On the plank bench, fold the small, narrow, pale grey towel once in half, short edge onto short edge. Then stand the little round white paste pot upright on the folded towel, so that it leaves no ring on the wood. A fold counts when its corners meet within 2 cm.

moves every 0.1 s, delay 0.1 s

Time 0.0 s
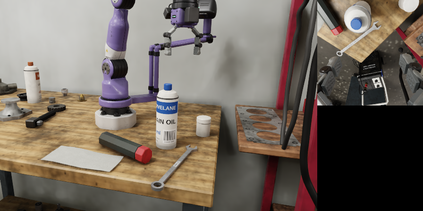C516 R512513429500600500588500547082

hold
R497501499500502500500
R492503498500504500496
R485506496500508500500
R478508494500512500495
R472510493500515500500
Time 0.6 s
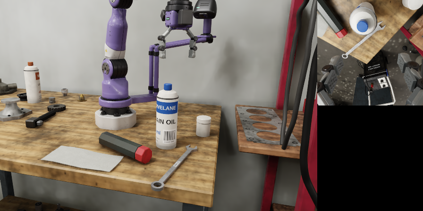C516 R507515428500600500592500539076

R469512492500516500496
R467513491500517500500
R467513491500518500496
R468513492500517500500
R468513492500517501496
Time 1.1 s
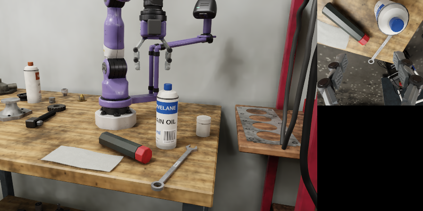C516 R488523422501600500600499505067

R469514492500518501500
R471516492500518500496
R472518492500517500500
R474519493500517501500
R473523493500515501500
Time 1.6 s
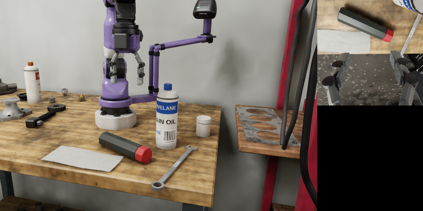C516 R474531418501600500597499475059

R472528492500510501500
R472534492499505501500
R472539493499502501500
R474542494
R477544494
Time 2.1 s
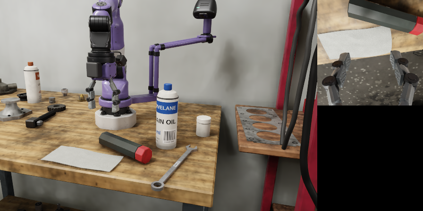C516 R459549414501600500593500462059

R481543495
R484540495
R488531496
R492521498
R495512499
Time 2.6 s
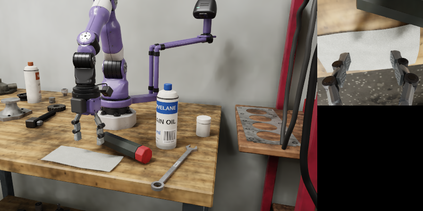C516 R450569411500600500593500462059

R498505499
hold
hold
R500500500
R498503497
R495508493
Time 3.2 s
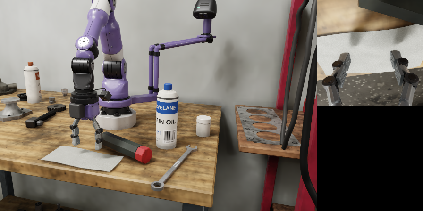C516 R449572411500600500593500462059

R494512492
R495515492
R497513495
R498510498500500500490
R499505500
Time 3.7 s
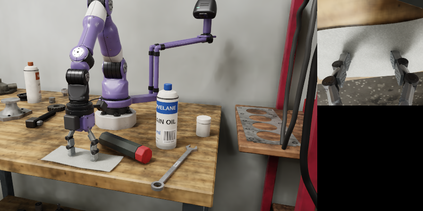C516 R447578407500600500593500462059

R498501501500500500481
R497501502
R496503503500500500490
R496503503500500500490
R495502503501500500490
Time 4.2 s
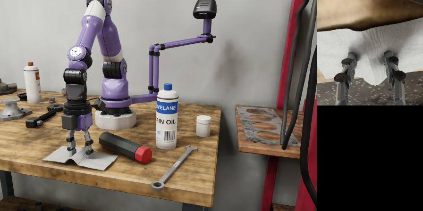C516 R445578408500600499593500463036

R495502503501500500490
R495502503500500500490
R495502503500500500490
R495502503500500500490
R495502503500500500493
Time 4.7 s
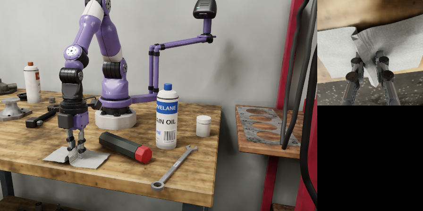C516 R442578409500600500593500463012

R495502503501500500495
R497502502
hold
hold
R499498501
R498493502
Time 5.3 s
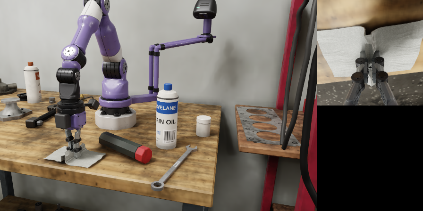C516 R441578409501600500593499463003

R497485502
R496477502
R495471502
R494468502
R493468503
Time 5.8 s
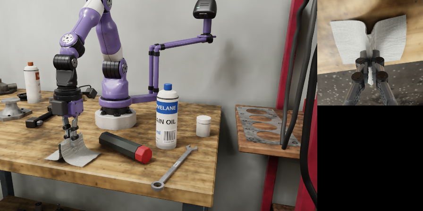C516 R439568411500600500593500463003

R493472503
R496479502
R500487500
R506498497
R512508494
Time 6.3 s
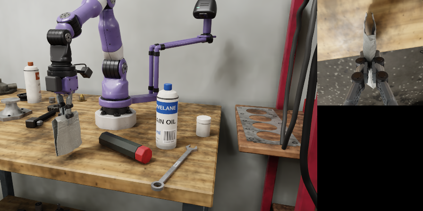C516 R436555412500600500593500463003

R517515493
R520520492
R522523491
R522524490
R522524490499500500500
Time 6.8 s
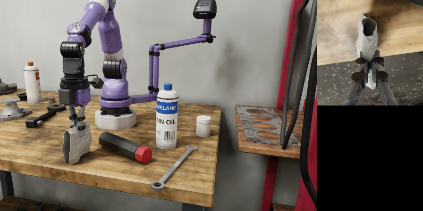C516 R446563408500600501593500463003

R522522491
R520519492
R517515493
R513510494
R509506496
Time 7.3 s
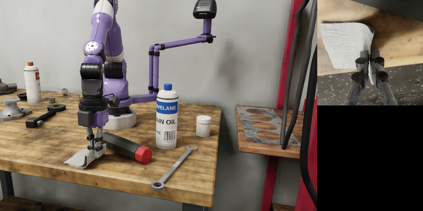C516 R457575403500600500593501463003

R505503498
hold
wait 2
R500500500500500500523
hold
hold
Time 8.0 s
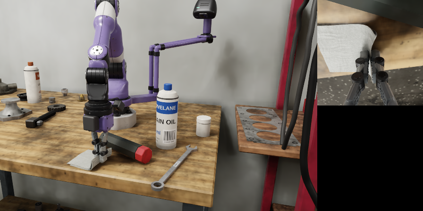C516 R460576402500600500593500463003

hold
hold
hold
R502499499500500500518
R505497498
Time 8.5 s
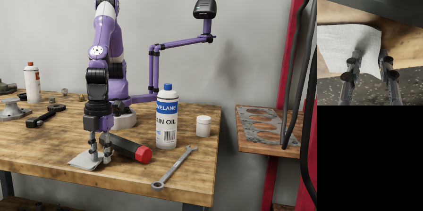C516 R460576402500600500593500463026

R508494497500500500516
R509490496
R510483498500500500503
R509475501
R509466505
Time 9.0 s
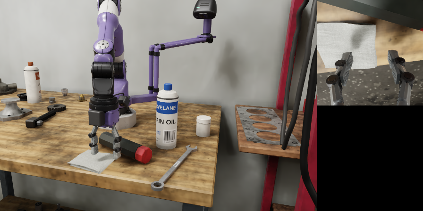C516 R464571401500600500593500463054

R510458508
R514454510501500500504
R517454513
R520456515
R524459517500500499500
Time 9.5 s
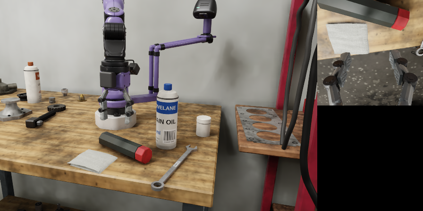C516 R472546407499600500593501463058

R527461520500500499505
R530464522
R533469524
R535473526
R536475527501500500504
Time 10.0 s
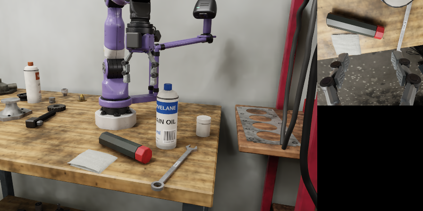C516 R488526419500600499593500462063

R537477527
R539481528
R540485529
R540491529500500500504
R540502528
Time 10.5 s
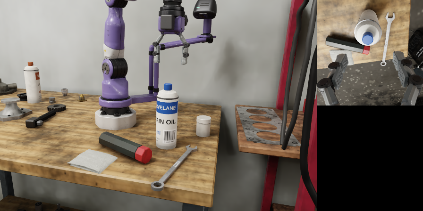C516 R506517433500600500593500462067

R537515527
R533526524
R528535519
R522544516
R518547513
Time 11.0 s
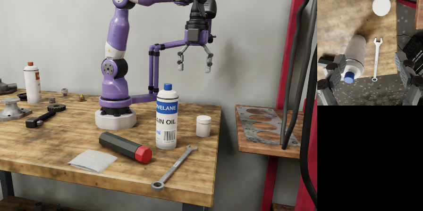C516 R525528447499600499593501462071

R518548512
R516546512
R514542511
R512534509
R509525506
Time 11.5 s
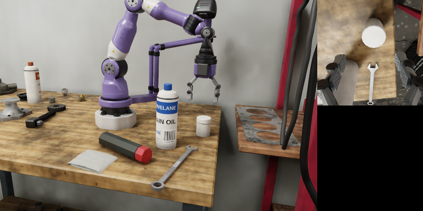C516 R534553454499600500593501462071

R505515503
hold
R500501501
hold
hold
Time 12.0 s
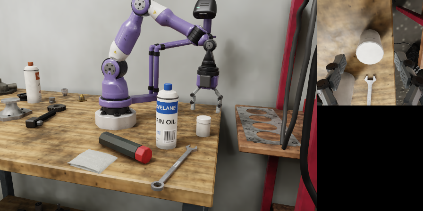C516 R536560456500600500593500462071

R499506497
R497513494
R497521495
R499526498
R500523500
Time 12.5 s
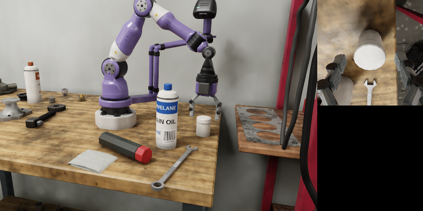C516 R535567454500600500593500462071

R500516500
R500508500
hold
hold
R500500500500500500472
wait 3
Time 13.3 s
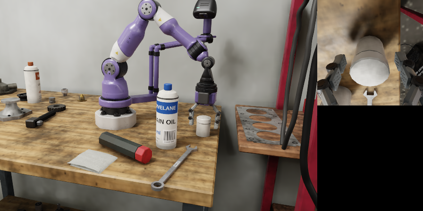C516 R535573454500600500593500462071

hold
hold
hold
R500500500500500500493
hold
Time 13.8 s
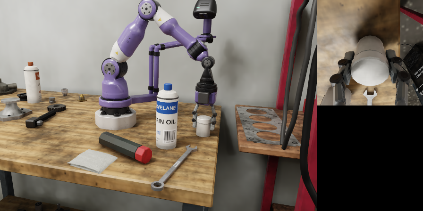C516 R535573454500600500593500462046

hold
R499499500
R497492499
R496482497
R493470495
R490459494
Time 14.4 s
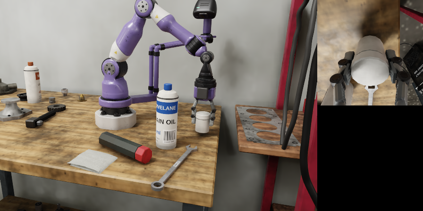C516 R534567454500600500593500462046

R488453493
R487450492
R487448492
R486448492
R484449491
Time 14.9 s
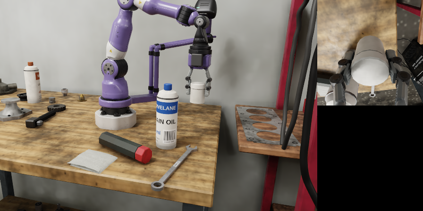C516 R526537449500600500593500462046

R482451491
R476454491
R469459491
R459473491
R452488491
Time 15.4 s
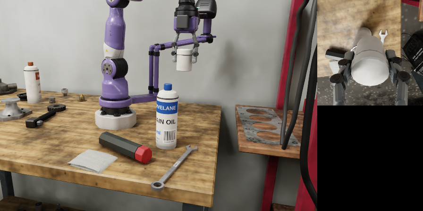C516 R511515443501600500593499462046

R450500489
R450508485
R454512478
R458513471
R463513465
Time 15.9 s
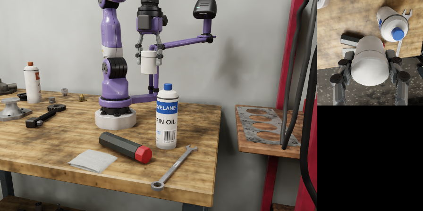C516 R487519434500600500593500462046

R468515461
R471525464
R473535469
R474540474
R474543478
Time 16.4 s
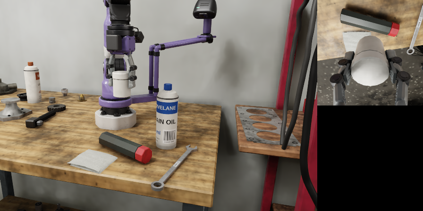C516 R469535414500600501593500462046

R475545482
R476545485
R477542486
R480538488
R485529491
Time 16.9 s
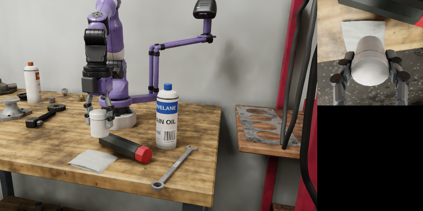C516 R458557406500600501593500462046

R490519494
R495510497
hold
hold
hold
R500505500
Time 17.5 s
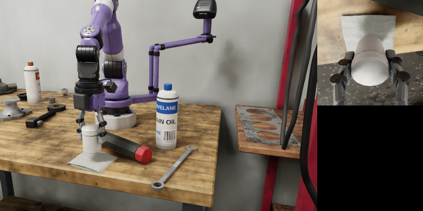C516 R454564404500600500593500462046

R500510500
R500513500
R500514500
R500512500
R500509500500500500524
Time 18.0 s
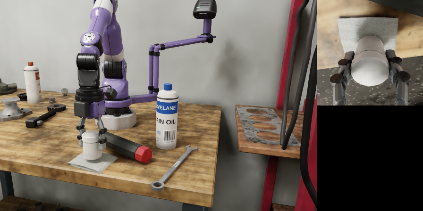C516 R454569404500600500593500462046

R500505500
hold
hold
hold
hold
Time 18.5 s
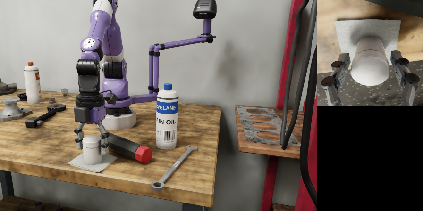C516 R454572404500600500593500462068

R500498500
R500492500
R500484500
R500473500
R500464500
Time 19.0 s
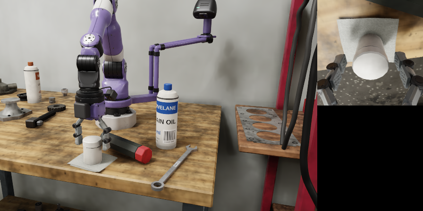C516 R454568404500600500593500462070

R500462500
R500464500
R500472500
R500481500
R500491500
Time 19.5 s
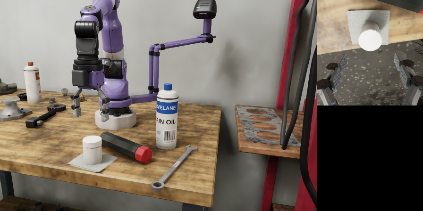C516 R454549404500600500593500462070

R500497500
hold
hold
hold
hold
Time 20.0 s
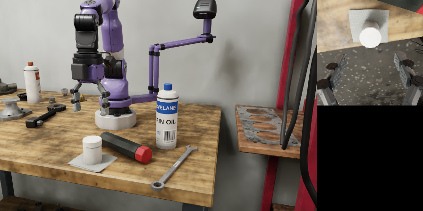C516 R454547404500600500593500462070

hold
hold
hold
hold
hold
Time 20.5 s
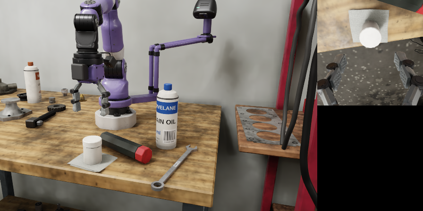C516 R454547404500600500593500462070

done
